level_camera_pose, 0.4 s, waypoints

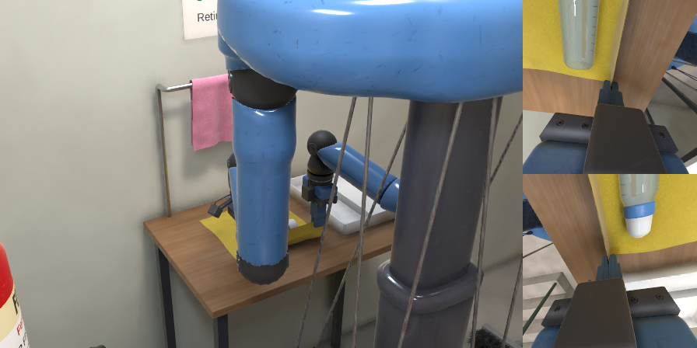R 148 832 1326, -1 100 0, -49 0 87, 3. L -41 833 1219, 0 100 0, 48 0 -88, 3. Base. Camera 1693, 0 46 89, 100 0 0
R537708582499600500451500587003 L490708555500600500548500412003 B500500500

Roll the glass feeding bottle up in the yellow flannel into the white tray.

R531705593500600500451500587005 L483706567500600500548500412001
